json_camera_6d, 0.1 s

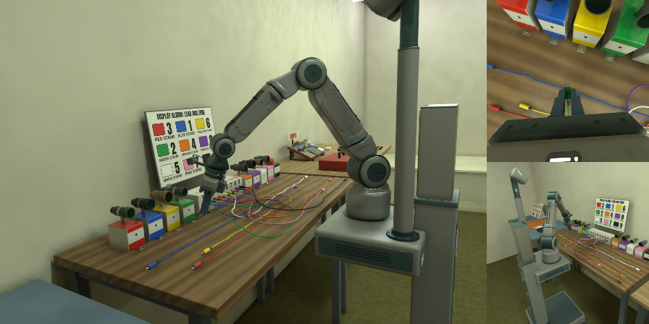R -129 158 1125, -28 93 22, 15 -19 97, 10. Base. Camera 440, -5 -98 -18
{"arm": {"position": [-0.129, 0.158, 1.125], "rotation": [-0.948, -0.306, 0.087, 0.150, -0.189, 0.971], "gripper": 0.010}, "base": [0.000, 0.000, 0.000]}

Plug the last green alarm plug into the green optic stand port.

{"arm": {"position": [-0.132, 0.151, 1.185], "rotation": [-0.893, -0.346, 0.289, 0.368, -0.190, 0.910], "gripper": 0.000}, "base": [0.000, 0.000, 0.000]}
